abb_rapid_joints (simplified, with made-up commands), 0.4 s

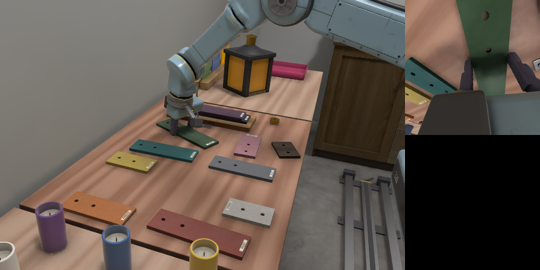R joints 11 70 -8 65 -2 41 -6, 725 -181 14, 18 -8 -98, -41 -91 0, 56. Torso joints 541. Base. Camera 359 673 459, 28 -85 -44, -94 -34 5
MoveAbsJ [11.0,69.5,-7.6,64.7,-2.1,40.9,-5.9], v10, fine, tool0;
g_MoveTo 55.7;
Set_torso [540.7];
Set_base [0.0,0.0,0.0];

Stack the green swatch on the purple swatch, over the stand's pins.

MoveAbsJ [10.9,67.8,-7.8,65.5,-2.5,42.0,-6.2], v40, fine, tool0;
g_MoveTo 51.7;
